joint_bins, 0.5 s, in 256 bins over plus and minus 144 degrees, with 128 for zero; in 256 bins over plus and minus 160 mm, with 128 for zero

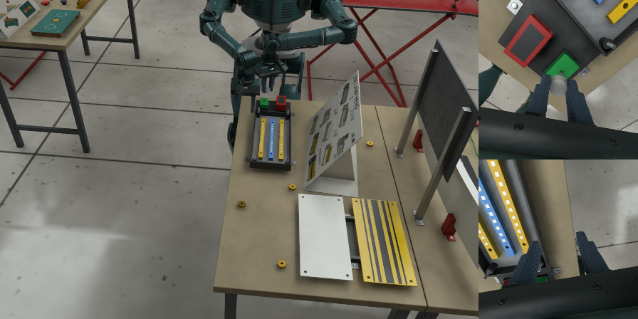R joints 87 5 -90 45 -91 88 35, 602 -64 116, -1 0 -100, 7 -100 0, 49. L joints 89 17 -96 95 -92 84 -70, 434 14 107, 0 0 -100, 54 -84 0, 23. Torso joints 434. Base. Camera 2031 58 1092, -75 -7 -66, -12 99 3

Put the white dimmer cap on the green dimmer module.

128 128 128 128 128 128 128 114 127 127 128 127 127 128 128 1 128 128 128 128
